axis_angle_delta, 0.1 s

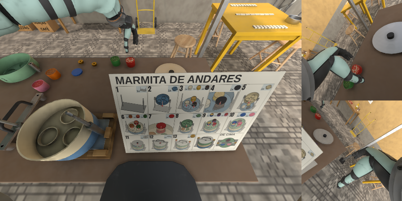R 400 -411 337, -1 0 -100, 99 17 -1, 81, tips 13 -10 103, 18 89 104, 3 90 105. L 660 86 171, -9 4 -100, -92 39 10, 68, tips 13 1 104, 17 -79 105, 3 -79 105. Base. Head 0 43. Camera 220 -1 436, 51 0 -86, 0 -100 0

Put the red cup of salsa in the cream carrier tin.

right position: 0.0 0.0 0.0; thumb: 0.0 0.0 0.0; index: 0.0 0.0 0.0; middle: 0.0 0.0 0.0
left position: 3.6 1.6 -3.4; rotation: -0.11 -0.43 0.90 6.2; gripper: 6.8; thumb: 0.0 0.0 0.0; index: 0.0 0.0 0.0; middle: 0.0 0.0 0.0
base: 0.0 0.0 0.0
